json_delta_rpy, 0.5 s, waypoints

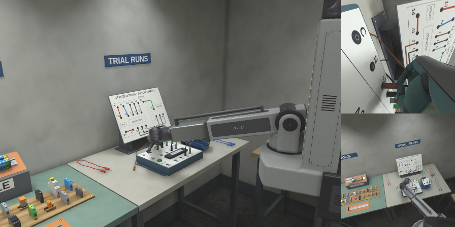R 742 -131 73, -15 -70 -69, 89 -40 21, 0, tips 14 44 100, 20 53 102, 7 33 70, -8 29 64, -18 31 57. Base. Camera 34 1213 667, 41 -88 -26, -91 -42 -1

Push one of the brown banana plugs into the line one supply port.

{"arm": {"position": {"x": -0.3, "y": -0.3, "z": 5.6}, "rotation": {"roll": 0.0, "pitch": 0.4, "yaw": 0.0}, "grip": 0.04, "thumb": {"thumb_x": 4.0, "thumb_y": -14.5, "thumb_z": 4.6}, "index": {"index_x": -1.9, "index_y": 14.0, "index_z": 3.2}, "middle": {"middle_x": 0.0, "middle_y": 3.0, "middle_z": 14.7}, "ring": {"ring_x": -0.2, "ring_y": 1.0, "ring_z": 9.1}, "little": {"little_x": -0.1, "little_y": 0.9, "little_z": 12.6}}}
